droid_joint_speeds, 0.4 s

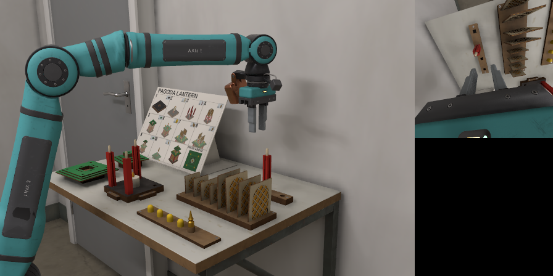R joints 11 11 80 0 89 -114, 760 -135 216, -1 0 -100, -98 -22 1, 31. Camera 22 -1142 502, 48 84 -25, 87 -50 -2

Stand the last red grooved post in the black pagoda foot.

[0.02, 0.05, 0.09, 0.00, -0.14, -0.02, 0.71]
